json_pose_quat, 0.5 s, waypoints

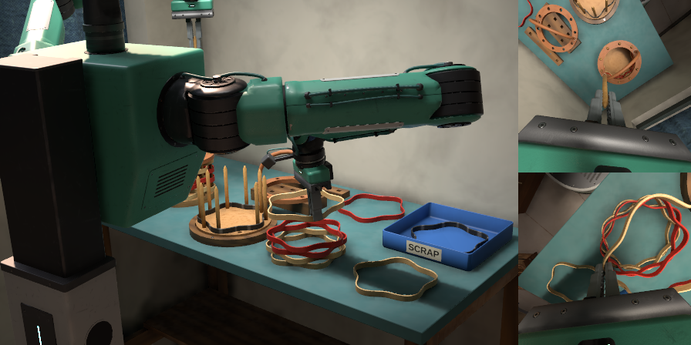R 400 -243 132, 7 -7 -100, 63 78 -1, 3. L 654 287 444, 0 -1 -100, -55 83 0, 9. Base. Camera -890 -1016 746, 77 55 -32, 57 -82 -4
{"right": {"position": [0.400, -0.243, 0.132], "rotation": [0.045, 0.332, 0.942, -0.019], "gripper": 0.003}, "left": {"position": [0.654, 0.287, 0.444], "rotation": [0.000, 0.289, -0.957, 0.003], "gripper": 0.009}, "base": [0.000, 0.000, 0.000]}

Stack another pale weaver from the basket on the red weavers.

{"right": {"position": [0.398, -0.256, 0.076], "rotation": [0.045, 0.325, 0.944, -0.021], "gripper": 0.000}, "left": {"position": [0.654, 0.288, 0.443], "rotation": [0.001, 0.289, -0.957, 0.003], "gripper": 0.000}}
